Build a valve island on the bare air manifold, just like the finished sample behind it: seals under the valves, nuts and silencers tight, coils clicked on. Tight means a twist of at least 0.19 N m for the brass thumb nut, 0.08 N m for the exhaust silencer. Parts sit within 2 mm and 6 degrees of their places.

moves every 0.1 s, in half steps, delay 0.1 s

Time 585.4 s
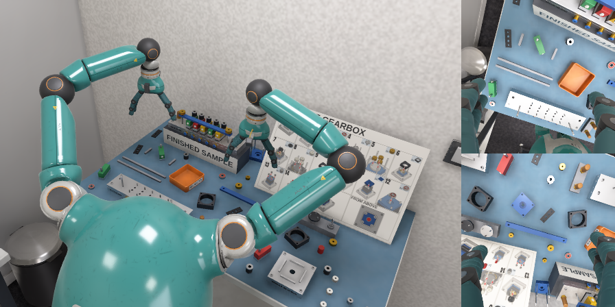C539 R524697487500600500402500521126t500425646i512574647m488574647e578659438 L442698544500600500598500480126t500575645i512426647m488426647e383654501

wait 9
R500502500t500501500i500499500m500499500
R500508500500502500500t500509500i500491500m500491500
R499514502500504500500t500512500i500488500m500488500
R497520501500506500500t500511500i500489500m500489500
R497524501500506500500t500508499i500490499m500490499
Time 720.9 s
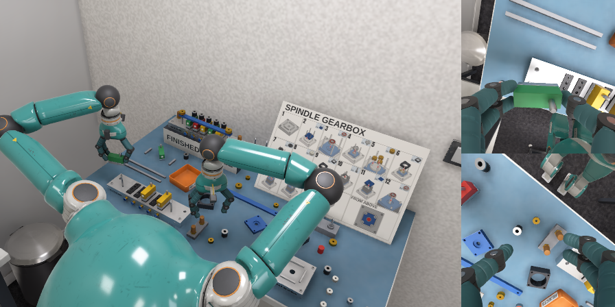C539 R495724457500600500401500486064t500459645i512540647m488540646e563666426 L415724513500600500599500488051t500534645i512466646m488466647e349678482

L528500479498424499500
L528502479498426499500
L527506481499430502500
L522510483500440500500
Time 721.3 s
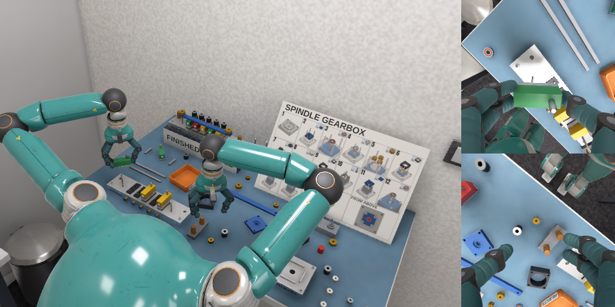C539 R495724457500600500401500486064t500459645i512540647m488540646e563666426 L421724509500600500591500542051t500534645i512466646m488466647e352678486

L516512487500456500500
L515518489500460500500
L518534488500452500500
L518550488500454500500
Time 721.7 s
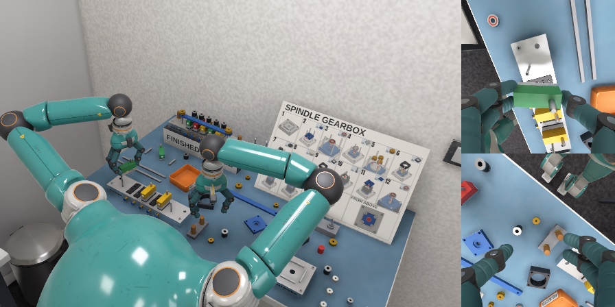C539 R495724457500600500401500486064t500459645i512540647m488540646e563666426 L425727506500600500573500568051t500534645i512466646m488466647e353678488

L513560490498466499500
L507548494498480499500
L503522499500492500500
hold
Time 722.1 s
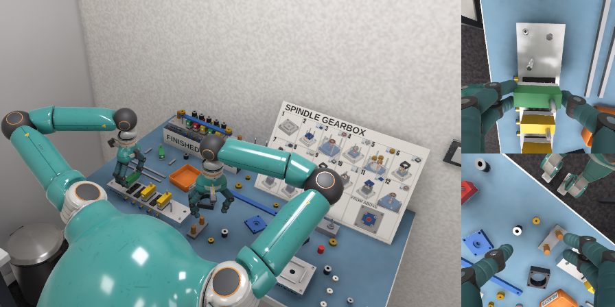C539 R495724457500600500401500486064t500459645i512540647m488540646e563666426 L428738504500600499553501585051t500534645i512466646m488466647e355679490

hold
hold
L500502500
L499506502
L499510502
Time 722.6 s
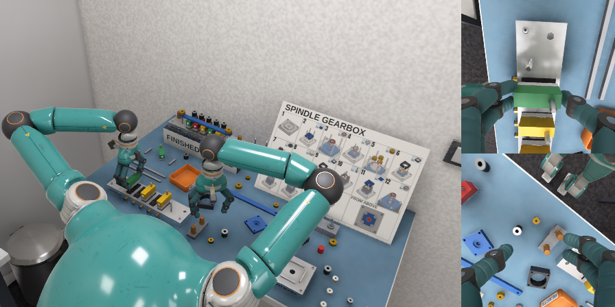C539 R495724457500600500401500486064t500459645i512540647m488540646e563666426 L428739504500600500552501585051t500534645i512466646m488466647e355679490

L500510500500502500500
L500510500
L500510500
L500510500
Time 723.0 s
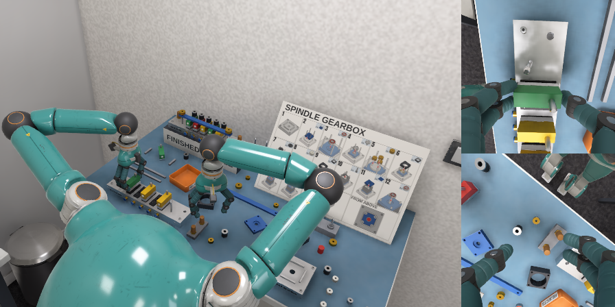C539 R495724457500600500401500486064t500459645i512540647m488540646e563666426 L428742504500600499553501585051t500534645i512466646m488466646e355680490

L500510500
L500510500
L500508500
hold
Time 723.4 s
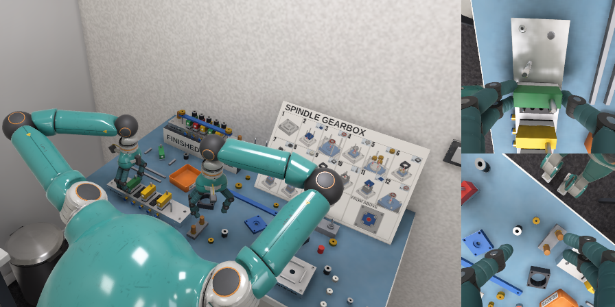C539 R495724457500600500401500486064t500459645i512540647m488540646e563666426 L428743504500600500553500585051t500534645i512466646m488466646e355680490

L500500500
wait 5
Lt500493499i500506499m500506499
Lt500498500i500501500m500501500
Lt500501500i500499500m500499500
Lt500502500i500498500m500497500
Lt500503500i500496500m500496500
Lt500505500i500495500m500495500
Li500497500m500497500
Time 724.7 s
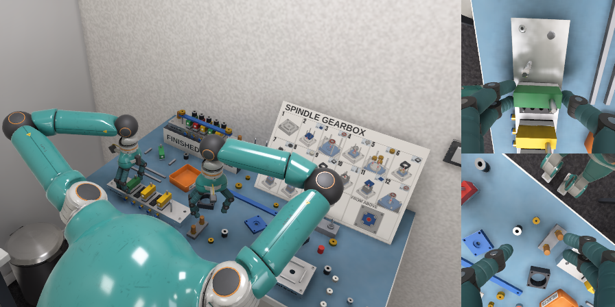C539 R495724457500600500401500486064t500459645i512540647m488540646e563666426 L428743504500600500553501585056t500537645i512463646m488463647e355680490

Li500498500
R509500493 L500490500
R532500474 L500460500
R560500453 L503432499t500503500i500497500m500497500
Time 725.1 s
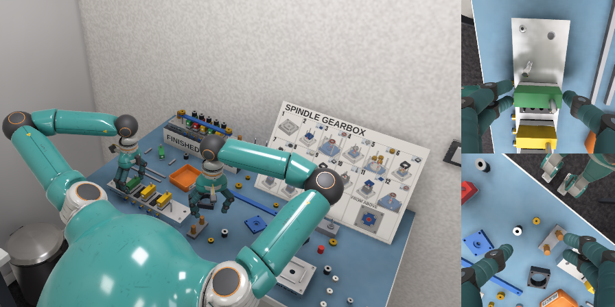C539 R496724457500600500401500486064t500459645i512540647m488540646e564666425 L428743504500600499553501585063t500540645i512460646m488461647e355680490

R583500434 L506420496
R592502427e571510388 L514428491
R595502424e564512373 L531450482500502500500
R595500424e554518365 L553474470500506500500
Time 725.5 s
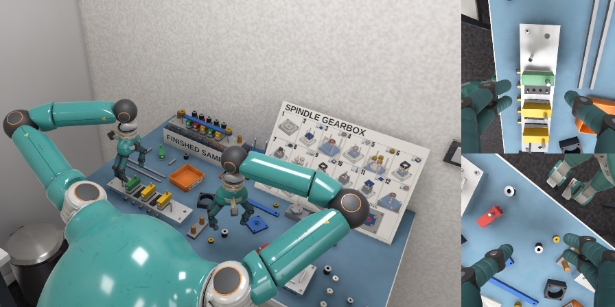C539 R512724444500600500401500486064t500459645i512540647m488540646e577669407 L429727503500600500553500585068t500543645i512458646m488458647e356679491

R595500424e541520355 L580492457499508502500
R597502425 L600504445499508502500
R596502427 L608510440500508500500e626508572
R595500424 L611510437500510500500e638500560
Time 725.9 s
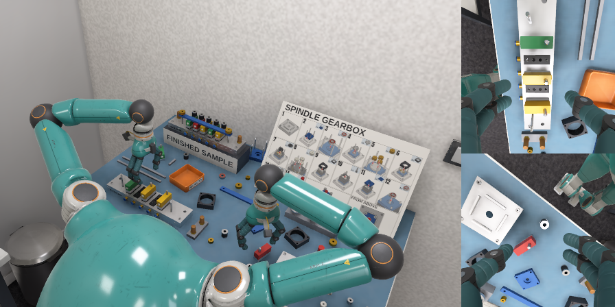C539 R535724426500600500401500486064t500459645i512540647m488540646e587674367 L448725493499600500558500582068t500543645i512458646m488458647e380681509

R590500426500500500500 L609508438500510500500
R586500431 L609510438500508500500
R570500444 L609510438501508498500
R550500462 L611510439501510498500
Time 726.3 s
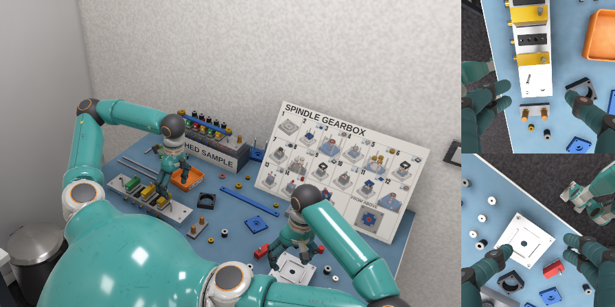C539 R555724410499600500401499486064t500459645i512540647m488540646e579678338 L472727480499600500563500578068t500543645i512458646m488458647e412681515

R525500482 L608510440500510500500
L608512440498510499500e625498473
R500500500 L608512440499510497500e616496463
L611512439501508498500
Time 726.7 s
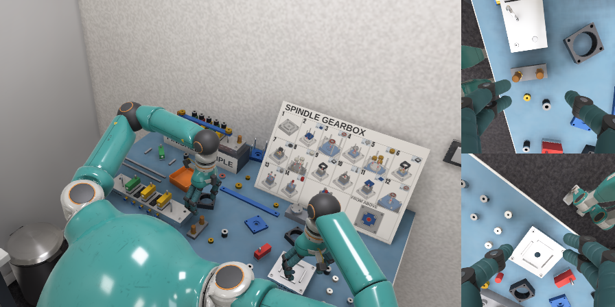C539 R560724407500600500401500486064t500459645i512540647m488540646e577678334 L496729466499600500569501573068t500543645i512458646m488458647e441680510

L611510439501508498500
L611512439501510498500
L608510440499510497500
L603512442500510496500
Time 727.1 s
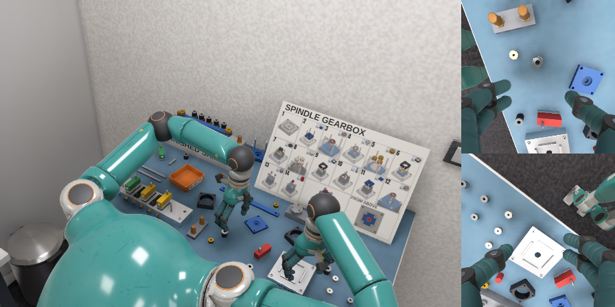C539 R560724407500600500401500486064t500459645i512540647m488540646e577678335 L520732453499600500573501568068t500543645i512458646m488458647e464681495

L585514454500508496500
L563520467501506498500
L537534483
L518540492
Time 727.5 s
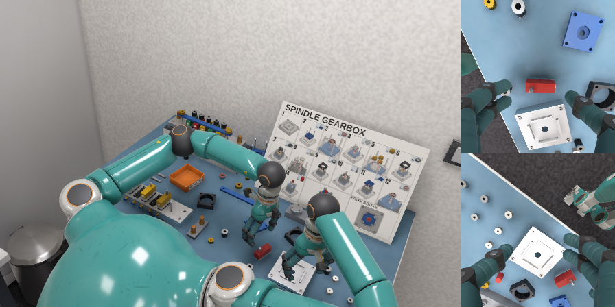C539 R560724407500600500401500486064t500459645i512540647m488540646e577678335 L536736444499600501577500564068t500543645i512458646m488458647e475684484

L505526498
hold
hold
hold
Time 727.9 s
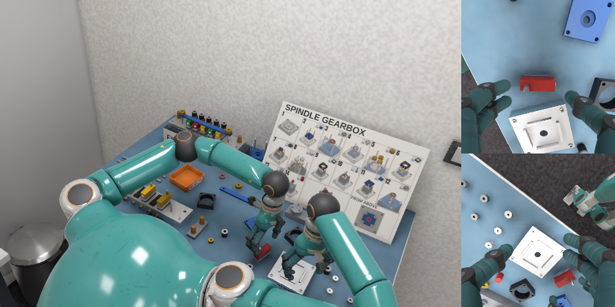C539 R559724407500600500401500486064t500459645i512540647m488540646e577678334 L537740443500600501577500564068t500543645i512458646m488458647e476686484

L502514501
L500528500498498499500
L500534500
L499530502
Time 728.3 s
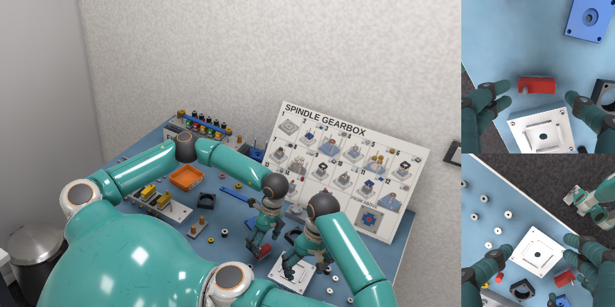C539 R559724407500600500401500486064t500459645i512540647m488540646e577678334 L537744443500600500576500565068t500543645i512458646m488458647e476688485

L500532500
L500530500
L500518500
hold
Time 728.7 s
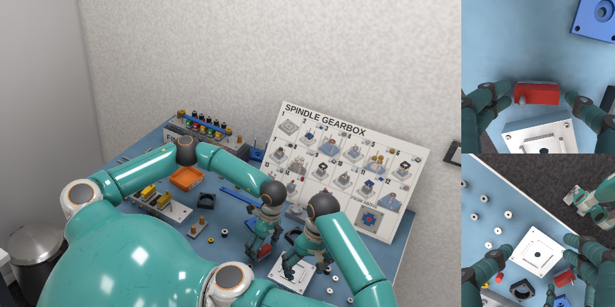C539 R559724407500600500401500486064t500459645i512540647m488540646e577678334 L537750443500600500576500565068t500543645i512458646m488458647e476691485

hold
Lt500496500i500504500m500504500
Lt500495500i500505500m500505500
Lt500495500i500505500m500505500
Lt500495500i500505500m500505500
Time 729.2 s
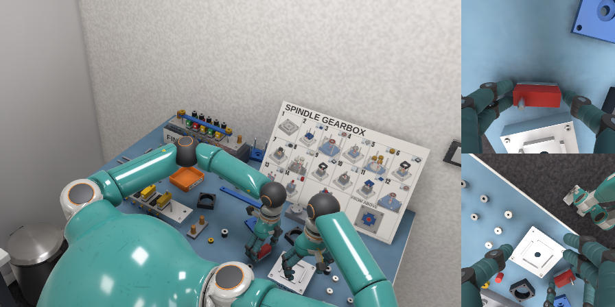C539 R559724407500600500401500486064t500459645i512540647m488540646e577678334 L537750443500600500576500565061t500540645i512461646m488461647e476691485

Lt500495500i500505500m500505500
Lt500495500i500505500m500505500
Lt500495500i500505500m500505500
Lt500498500i500502500m500502500
Lt500493499i500504499m500505499
Lt500489498i500508499m500508499
L499494502
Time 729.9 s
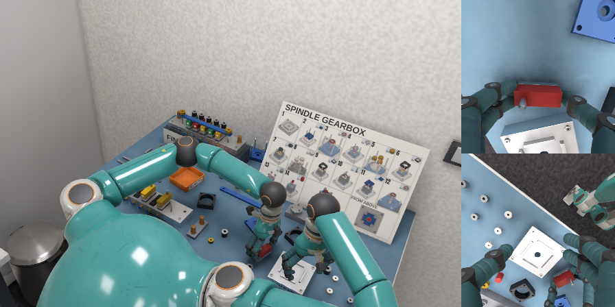C539 R559724407500600500401500486064t500459645i512540647m488540646e577678334 L537750443500600500576500565052t500534646i512465647m488466647e476691485

L496466505500504500500t500488497i500510498m500510498
L491438512500510500500
L476432533500528500500
L458442556500548500500i500509499
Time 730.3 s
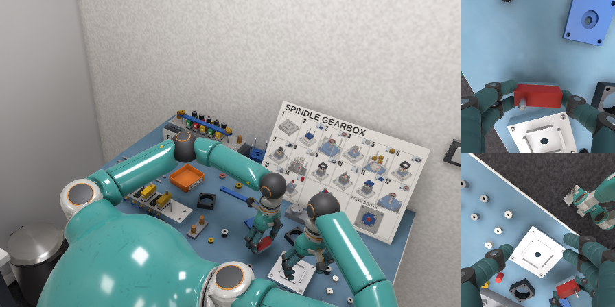C539 R560724407500600500401500486064t500459645i512540647m488540646e577678334 L535740447500600500582500557051t500534645i512466646m488466646e473686488

L439452577500566500500
L424462588499576502500
L414470591499582502500
L412476585500584500500
